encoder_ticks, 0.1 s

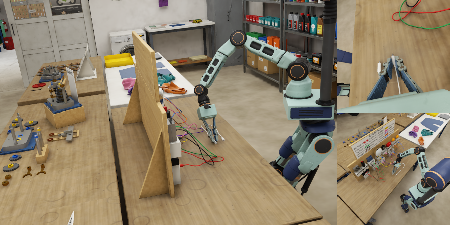R joints 17 58 26 94 12 49 -127, 483 153 24, -26 51 -82, 89 46 0, 10. Torso joints 358. Base. Camera 299 1942 855, 22 -91 -34, -98 -20 -10
2244,2710,2339,3112,2188,2603,605,10,358,0,0,2048

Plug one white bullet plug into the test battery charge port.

2249,2694,2343,3122,2192,2606,611,0,358,0,0,2048
